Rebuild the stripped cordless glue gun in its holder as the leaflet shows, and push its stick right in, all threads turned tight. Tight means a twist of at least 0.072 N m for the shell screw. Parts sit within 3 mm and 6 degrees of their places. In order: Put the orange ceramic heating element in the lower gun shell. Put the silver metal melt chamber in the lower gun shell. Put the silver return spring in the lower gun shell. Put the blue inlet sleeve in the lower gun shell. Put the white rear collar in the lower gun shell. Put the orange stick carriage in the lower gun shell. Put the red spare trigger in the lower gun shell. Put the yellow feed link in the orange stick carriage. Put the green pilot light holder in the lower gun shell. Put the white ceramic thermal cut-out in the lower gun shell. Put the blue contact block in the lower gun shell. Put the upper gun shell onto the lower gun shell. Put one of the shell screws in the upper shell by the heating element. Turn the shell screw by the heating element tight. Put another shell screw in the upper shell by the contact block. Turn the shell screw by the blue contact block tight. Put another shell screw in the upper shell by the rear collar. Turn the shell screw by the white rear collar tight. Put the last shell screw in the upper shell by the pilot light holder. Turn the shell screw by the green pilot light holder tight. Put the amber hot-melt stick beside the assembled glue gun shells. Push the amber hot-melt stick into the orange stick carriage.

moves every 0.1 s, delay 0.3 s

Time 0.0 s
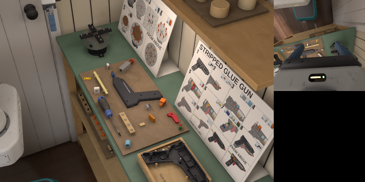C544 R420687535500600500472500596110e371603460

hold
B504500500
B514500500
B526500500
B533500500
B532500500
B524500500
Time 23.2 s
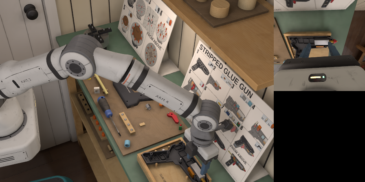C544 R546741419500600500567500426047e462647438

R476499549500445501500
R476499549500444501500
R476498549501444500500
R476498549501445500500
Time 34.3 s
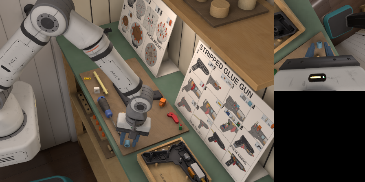C544 R492756445480598501402480504033e445626450

R499500500500500500466
hold
hold
hold
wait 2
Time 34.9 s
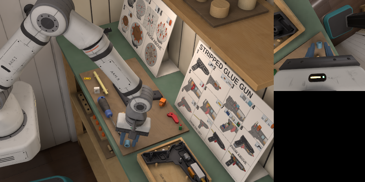C544 R492756445480598501402480504020e445626450

hold
hold
R502486500500502500500
R504473498500506500500
R513465495500518499500
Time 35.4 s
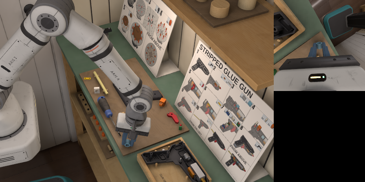C544 R492756445480598501402480504019e445626450

R521467491500532500500
R531474487500544500500
R534482486500550500500
R536491485500553500500
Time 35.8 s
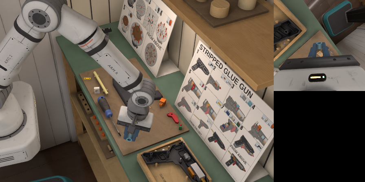C544 R498742443482598507408480534019e440623449

R537497484500554500500
R537501484500554500500
R538500483500553499500
R537500483500553499500
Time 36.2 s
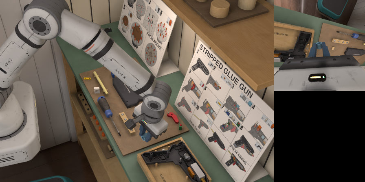C544 R511739437489598516447480582019e444626443

R537500482500554499500
R538500482500554500500
R537500482500553500500
R535500482500550499500
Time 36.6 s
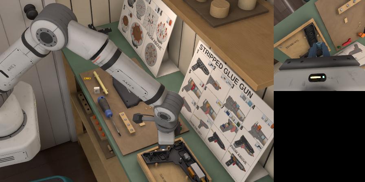C544 R526739430503598519517480596019e448631439

R531502483499546499500
R524505487500537499500
R517508492500526500500
R508506495500513500500
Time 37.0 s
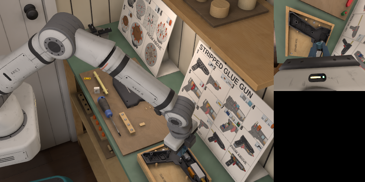C544 R540739423515598513575480563019e453636437

R503502498
hold
hold
hold
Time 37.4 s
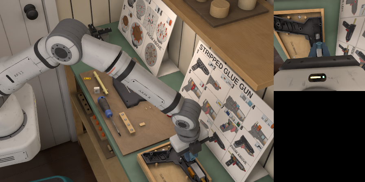C544 R545742421518598509588480543019e456639437

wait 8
R500508501500501500500
R499516501
R499519501
R500514500
R500507500
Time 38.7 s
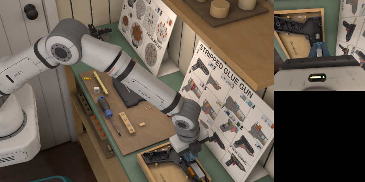C544 R545744421518598509588480543019e456640437

hold
hold
hold
R500499500500500500510
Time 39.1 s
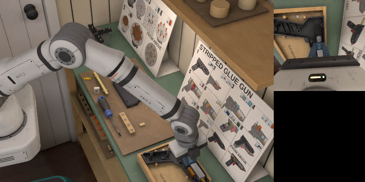C544 R545749421518598509588480542019e458642436

R500499500500500500505
hold
hold
hold
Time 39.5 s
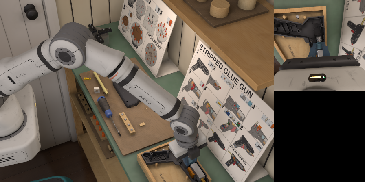C544 R545748421518598509588480542026e458642436

hold
R498486502500499500500
R494474506500498500500
R481474521499492501500
R466486536499487502500
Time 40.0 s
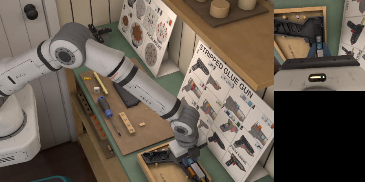C544 R545747421518598509588480543024e457641436

R457495546498483503500
R454498548498482503500
R453499549498481503500
R453500550498481503500
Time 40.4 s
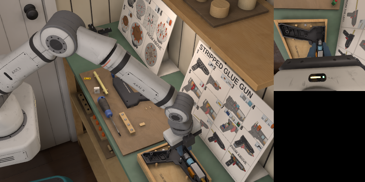C544 R533740434514598510581483556024e449630443

R453500550498481502500
R453500549498481502500
R453500549498482503500
R454500549498482503500
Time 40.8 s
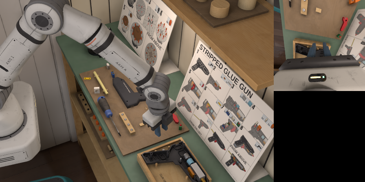C544 R517740451509599509566487574024e439621453

R454500549498481502500
R454500549498481502500
R454500549497481502500
R454500549497482501500
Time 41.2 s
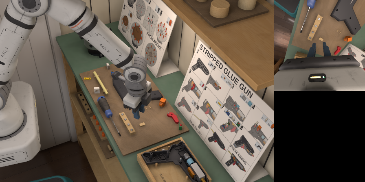C544 R498740471505600508545491589024e428615462

R454500549498482501500
R454500548498482501500
R457506546498482501500
R460512543498483501500
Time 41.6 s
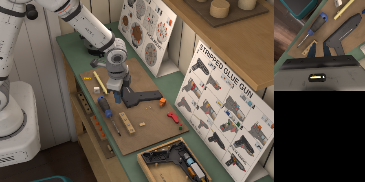C544 R479740491502600504521496598024e419611470

R469517534498487501500
R479518524499491500500
R490513512
hold
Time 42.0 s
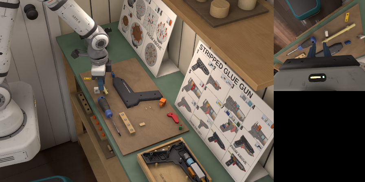C544 R462743508500600500496500600024e414611479

hold
hold
hold
hold
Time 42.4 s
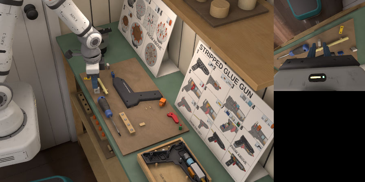C544 R458747513501600500491500600024e415612482

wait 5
R499506500500499501500
R499512500500498501500
R500514500
R500511500
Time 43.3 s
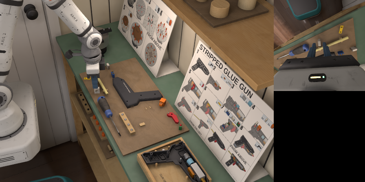C544 R458747513500600500491500600024e416612482

hold
R500502500
hold
hold
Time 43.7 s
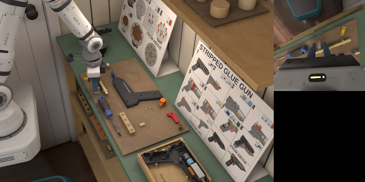C544 R458753513500600500490500599024e419614484

hold
R499500500500500500476
hold
hold
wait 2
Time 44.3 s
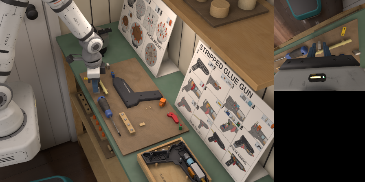C544 R458753513500600500490500599014e419614485

hold
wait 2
R502486498
R505472495500499500500
R515462486500498500500
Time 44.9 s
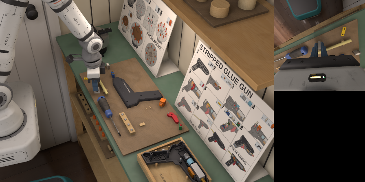C544 R458753513500600500490500599009e419614485

R526464475500497500500
R538476465499495500500
R544488458499494500500
R546497455499494500500
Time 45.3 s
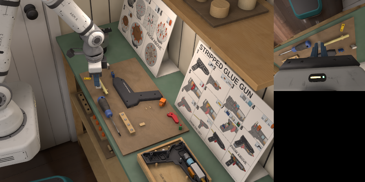C544 R463740508500600500487500599009e413610476

R547500454500494500500
R547501454499494499500
R548501454499494499500
R548501454499494499500
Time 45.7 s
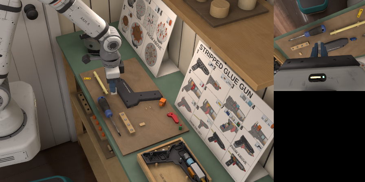C544 R481737490499600500479499598009e420611470

R548501454500494500500
R548501454500494500500
R548501454499494500500
R547501454499494499500
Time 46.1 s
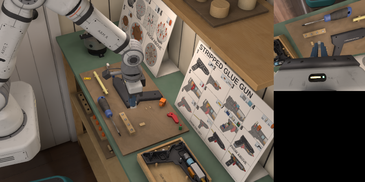C544 R501737472499600500471499596009e432617463

R547501454499494499500
R547501455500494499500
R545502457500494500500
R536506466500495500500
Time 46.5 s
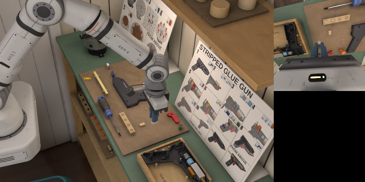C544 R520737453499600500463500593009e444625455

R525509476499497499500
R513507488
hold
hold
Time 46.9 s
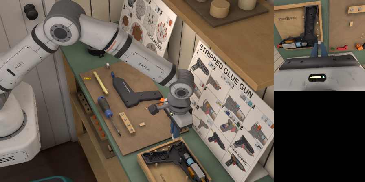C544 R535739439499600500456499590009e454635448

hold
hold
hold
hold
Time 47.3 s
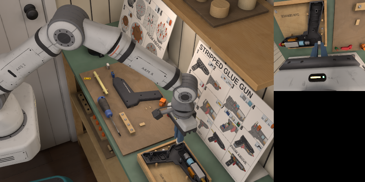C544 R536740438500600499456500590009e455636448

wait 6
R500507499
R499514499501500500500
R499516499
R500512500
R500509500
R500508500
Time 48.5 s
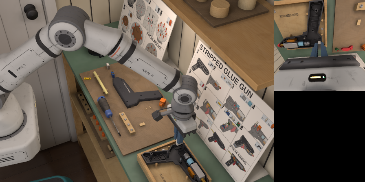C544 R536744438500600500456500590009e456637447

R500505500
hold
hold
R500501500500500500510
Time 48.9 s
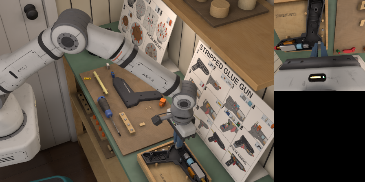C544 R536747438500600500456500590009e457639447

R500501500500500500505
hold
hold
hold
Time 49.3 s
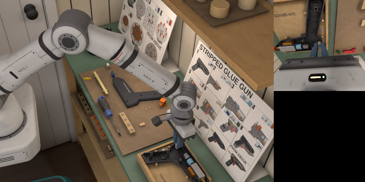C544 R536747438500600500456500590019e457639447

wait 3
R499488505500502500500
R498478512500506500532
R495479531500516500500
R492491549500525500500
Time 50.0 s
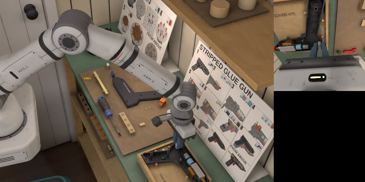C544 R536747438500600500457500590014e457638447

R490498563500531500500
R489499567500534500500
R488498567500536500500
R489499567500535500500
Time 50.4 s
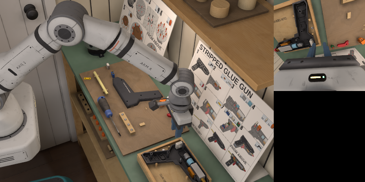C544 R533741452500600500480500598033e453633456

R490505564501533500500
R490512558501530500500
R492518544501524501500
R495518530500516500500
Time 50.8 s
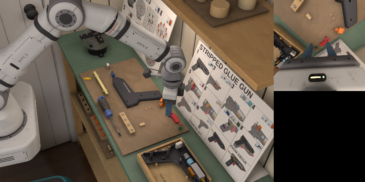C544 R529740480500600499528501596046e451632469

R498512515500508500500
R499504505501503500500
R500500500
hold
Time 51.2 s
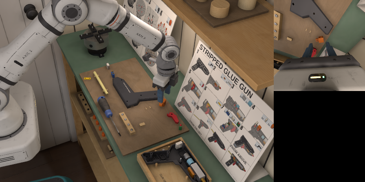C544 R526747496500600499555501583046e452635476

hold
hold
hold
hold
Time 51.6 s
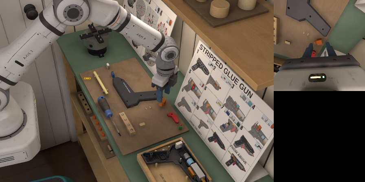C544 R526748496500600501556500583046e452635476

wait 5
R498507498499494500500
R496514496499488499500
R496518496500490500500
R498515498
R500509500
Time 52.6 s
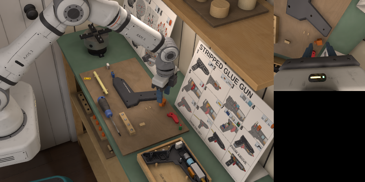C544 R525750496500600500550500587046e453636476

hold
R500500500
hold
hold
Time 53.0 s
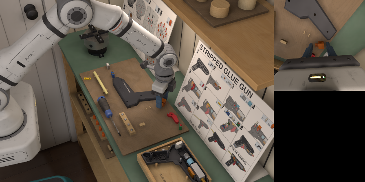C544 R525754495500600500547500588046e455638476

R500500500500500500460
R500500500500500500460
R500500500500500500460
R499500500500500500460
R499499500500500500465
hold
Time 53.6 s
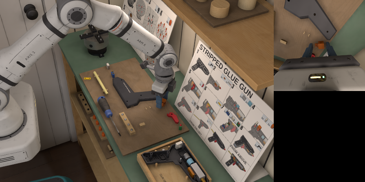C544 R525755495500600500547500588039e455638476

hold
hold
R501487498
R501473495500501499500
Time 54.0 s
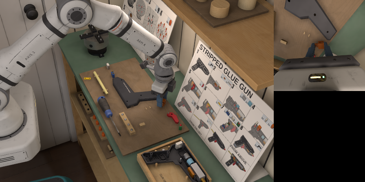C544 R525755495500600500547500588031e455637476

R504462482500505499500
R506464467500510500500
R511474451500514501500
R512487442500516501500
